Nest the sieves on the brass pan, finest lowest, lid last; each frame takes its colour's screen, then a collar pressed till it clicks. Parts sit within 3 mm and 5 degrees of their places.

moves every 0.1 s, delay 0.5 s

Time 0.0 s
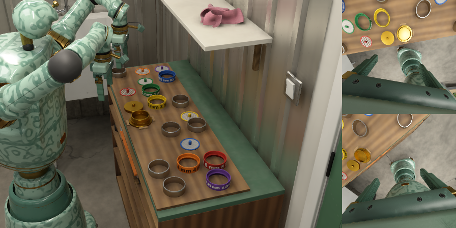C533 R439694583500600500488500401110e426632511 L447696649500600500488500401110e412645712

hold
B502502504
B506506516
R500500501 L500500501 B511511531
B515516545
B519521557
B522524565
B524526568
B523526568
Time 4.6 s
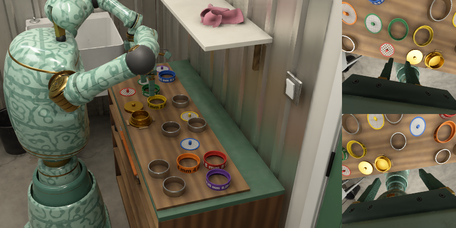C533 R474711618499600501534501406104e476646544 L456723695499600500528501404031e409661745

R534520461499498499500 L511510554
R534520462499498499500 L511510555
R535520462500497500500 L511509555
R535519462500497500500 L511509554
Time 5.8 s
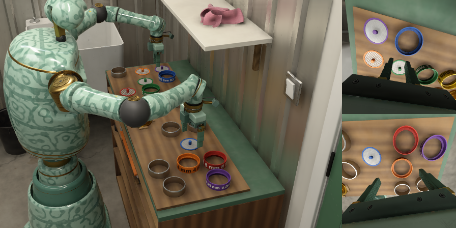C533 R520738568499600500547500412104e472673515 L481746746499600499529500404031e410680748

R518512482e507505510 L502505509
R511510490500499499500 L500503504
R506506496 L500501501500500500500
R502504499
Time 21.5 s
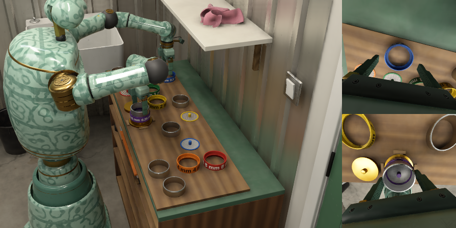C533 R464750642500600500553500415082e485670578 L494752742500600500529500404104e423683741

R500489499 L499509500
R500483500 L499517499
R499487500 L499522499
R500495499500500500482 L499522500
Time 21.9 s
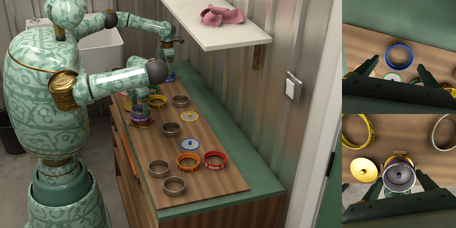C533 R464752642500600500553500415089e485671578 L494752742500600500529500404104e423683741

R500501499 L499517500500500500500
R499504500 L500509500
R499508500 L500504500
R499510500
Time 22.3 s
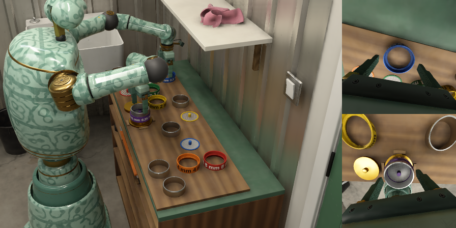C533 R464748642500600500553500415089e485669577 L494757742500600500529500404104e423685740

R500509499
R500509499
hold
R500508499499500500500
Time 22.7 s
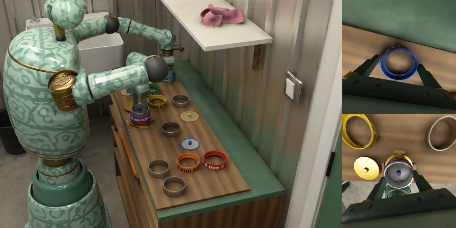C533 R464748642500600500553500415071e485669577 L494763742500600500529500404104e424689739

hold
L500499500
R500507499 L500499500500500500474
R501500499
R504493497 L500499500
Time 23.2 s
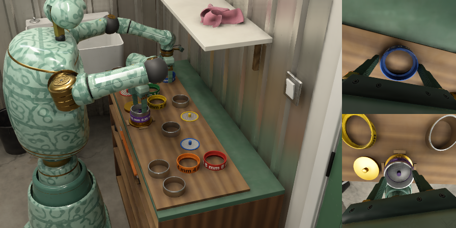C533 R464749642500600501553501415071e485669577 L494764742500600500529500404104e424690739

R515488488 L500498500
R527487478500500500460 L500496500
R537493469 L500488499
R543499465 L499481497
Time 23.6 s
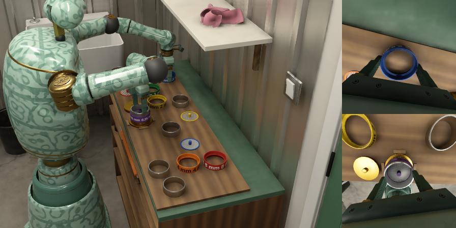C533 R464749642500600500553500415071e485669577 L494764742500600500529500404088e424690739

R545504464 L496476486e495482505
R546505464 L492474473
R545506463 L488478459
R545506463 L485484450
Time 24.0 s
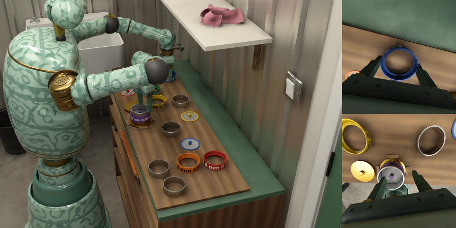C533 R471745636500600500553500415053e486667571 L494762742500600500529500404088e424689739

R545506464499500499500 L484489446
R545506465 L484491445
R539506470 L484492444
R532507475 L483492443
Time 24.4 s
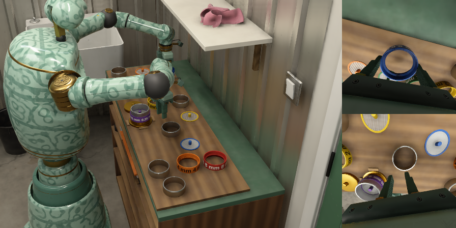C533 R491746622499600501553501415031e487671554 L492753735501600501529500404088e422683741

R522507482 L483491443
R514506489 L483491443
R506505495 L484491443499500500500
R502503499500500500500 L483492443
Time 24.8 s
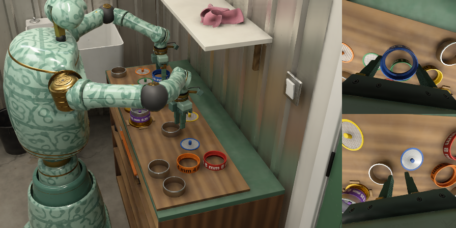C533 R509749607500600500553500415031e485675542 L486748713500600501529501404088e421677742

L483492444e521485475
R499500500 L483491444e522484471
L483491444
L483491445
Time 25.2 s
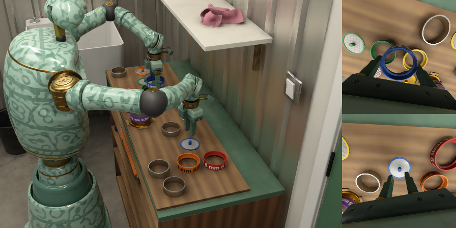C533 R518752600500600500553500415031e484679539 L479745690500600501529501404088e426673737

L485493449
L486495454
L489500464
L492504475
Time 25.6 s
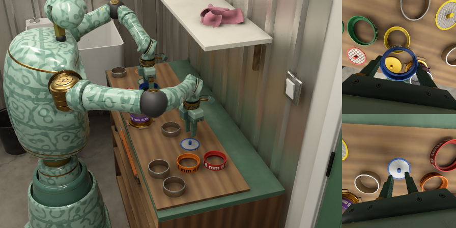C533 R518753600500600500553500415031e484679539 L473742670500600501529501404088e434667727

L495506486
L498506494
L499504499499500500500
L500502500
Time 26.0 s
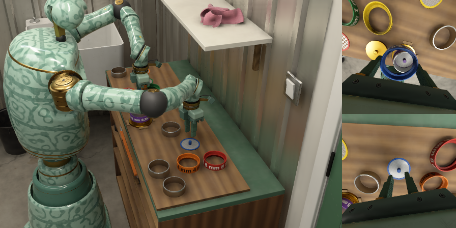C533 R518753600500600500553500415031e484679539 L466740647500600501529501404088e442662713

hold
hold
L499500500
hold
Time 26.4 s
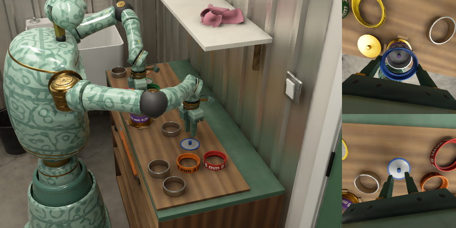C533 R518753600500600500553500415031e484679539 L464742642500600501529501404088e445662707

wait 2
R500509500 L499505500
R500518500 L498510499
R499525500 L498513499
R499524499 L499512500
R499518499 L499510500
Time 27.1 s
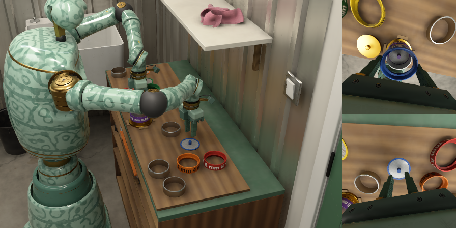C533 R518753600500600500553500415031e484679539 L464743642499600500529500404088e445663707

R500510500 L499508500
R500504501 L499505500
hold
hold
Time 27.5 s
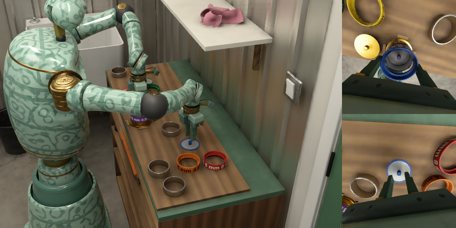C533 R518759600500600500553500415031e485683540 L464746642499600500529500404088e446665707

hold
R499499500500500500469 L500500500500500500521
R499498500
L500499500
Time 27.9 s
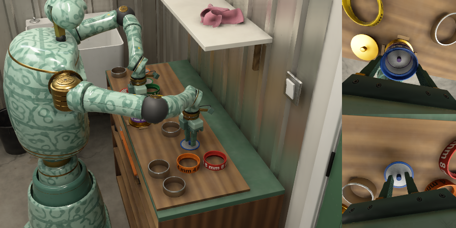C533 R518765600500600500553500415031e485686540 L464750642499600500529500404088e447667707

R500496500 L499496500
R500489500 L499485500
R498480501 L500475502
R490473507 L502472513
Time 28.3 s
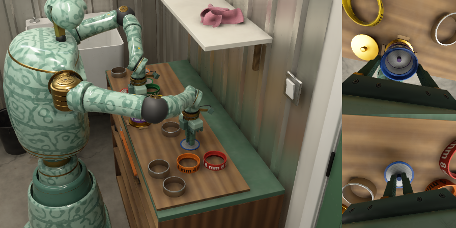C533 R518765600500600500553500415016e485686540 L464750642499600501529501404093e447667706

R481469515 L504475527500500500495
R472471523 L506486543
R467475527 L507498553
R464479528e502479517 L508507558
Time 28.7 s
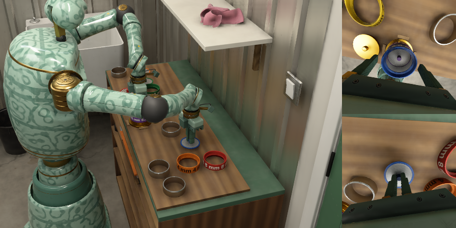C533 R518762600500600500553500415012e485685540 L464746642500600500529500404109e446666707

R463481529500500500500 L508511558
R462481529 L508513557
R462481529 L508514557
R462482529 L508515557
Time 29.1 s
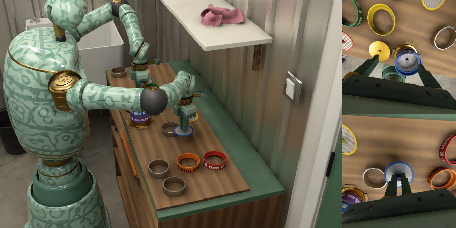C533 R510750607500600500553500415012e485678540 L466738655500600500529500404104e440660716

R462483529 L507515555
R462485530 L506513548
R462487530 L505512539
R462492529 L504511527
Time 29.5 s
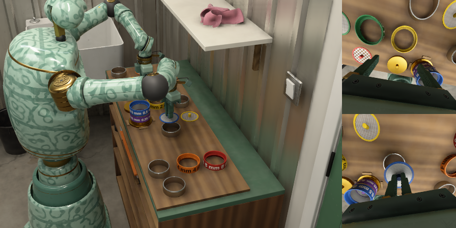C533 R494742619501600500553499415012e486670548 L470742678500600499529499404104e429666732

R464497527 L502509517
R471504521 L501506508
R480508515 L500503502
R490509508 L500501499
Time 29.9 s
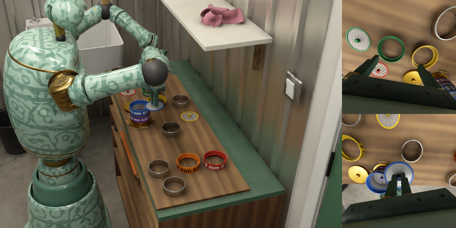C533 R479736631500600499553499415012e485662560 L473748700499600499529499404104e419673742

R496508503
R499505500
R500502499
hold
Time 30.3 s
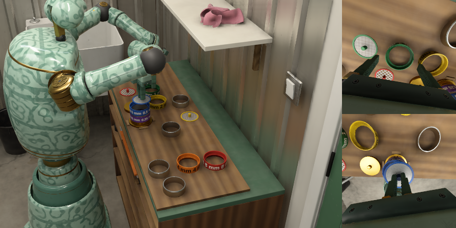C533 R465735641500600499553499415012e483658574 L474752706500600499529499404104e416676745

hold
hold
R499508500
R499515499
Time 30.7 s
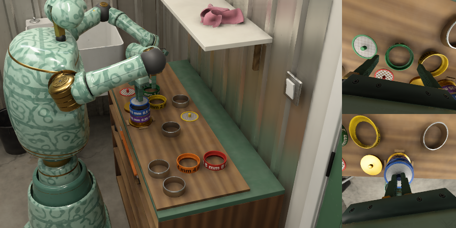C533 R464738642500600499553500415012e483660577 L474752706500600500529500404104e416676745

R499517499
R500513500
R499511500
R499509500
hold
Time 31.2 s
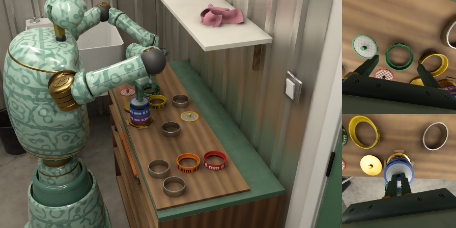C533 R464740642500600499553499415012e483661577 L474752706500600500529500404104e416676745

R500502500
hold
hold
R500501500501500500514
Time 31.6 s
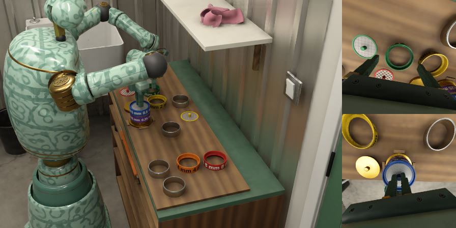C533 R464746642500600499553499415012e484665578 L474752706500600500529500404104e416676745

hold
R499499499
R499496499
R500490499
R504484498
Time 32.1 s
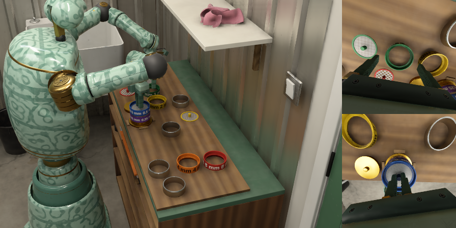C533 R464747642500600499553500415011e484666578 L474752706500600500529500404104e416676745

R516483491
R529487482499500500540
R541493475499500500540
R546500473500501500540
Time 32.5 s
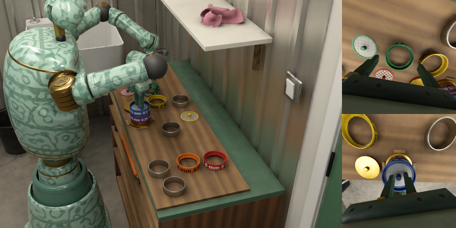C533 R463746642500600500553500415025e484666578 L474752706500600500529500404104e416676745

R547509472500501500531
R544516473
R537520478
R528522483
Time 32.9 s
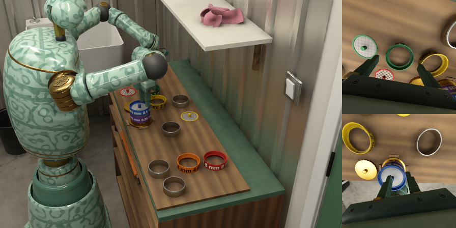C533 R472740637500600500553500415052e485663571 L474752706500600500529500404104e416676745

R518520489
R511515493
R505509497
R501505499
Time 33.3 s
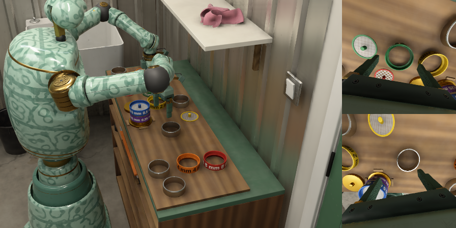C533 R489743628499600500552501415096e486668558 L474752706500600500529500404104e416676745

hold
hold
hold
R499508500
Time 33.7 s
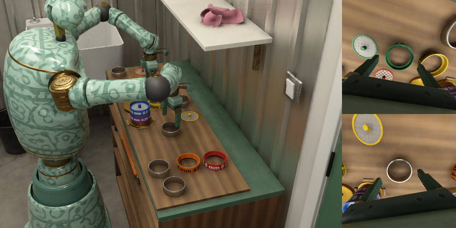C533 R498751622499600500552500415097e487674554 L474752706500600500529500404104e416676745

R498517499
R498522499
R499520500
R500514500
R500508499500499499473
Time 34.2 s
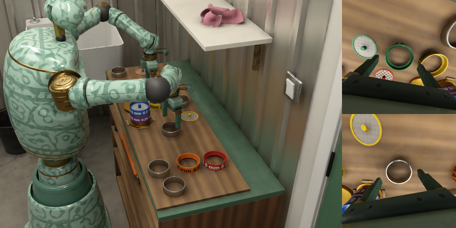C533 R498753622500600500552500415097e487675554 L474752706500600500529500404104e416676745

hold
R499500500500500500500
hold
R499497500
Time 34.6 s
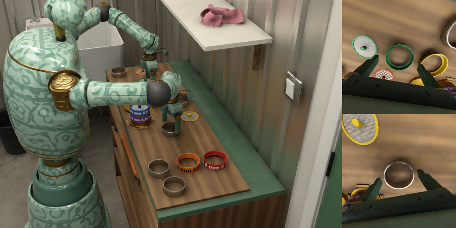C533 R498761622500600500552500415097e488680555 L474752706500600500529500404104e416676745

R499489500
R499480501
R493470504
R485463508
